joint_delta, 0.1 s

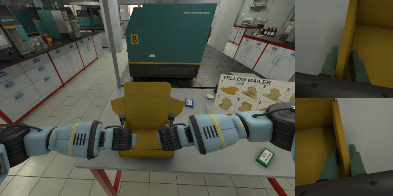R joints 105 23 -111 110 43 -85 94, 508 -107 892, 58 -19 -80, -1 -97 22, 20. L joints 91 30 -96 111 34 -91 82, 506 134 881, 57 19 -80, 0 -97 -23, 23. Torso joints 462. Base. Camera 161 2 1395, 80 2 -60, 2 -100 0

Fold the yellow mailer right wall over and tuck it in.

R488490490476495497499497 L492494484484477505504497 T498 B500500500
